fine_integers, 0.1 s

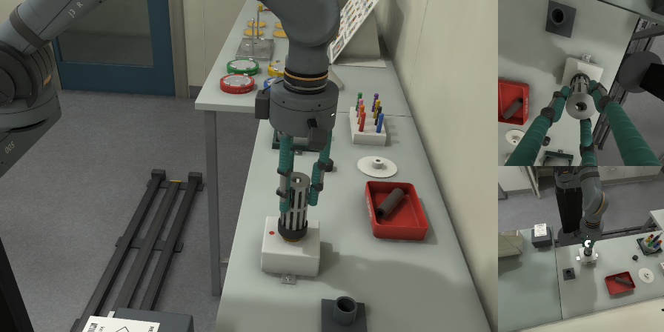R 622 18 137, -1 0 -100, -54 -84 1, 45. Base. Camera 619 -633 613, -10 83 -54, 99 12 1
62224,1839,13733,30124,-8786,-100,4470,0,0,0

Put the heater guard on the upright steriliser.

62238,1836,13255,30132,-8782,-80,3385,7,0,-1
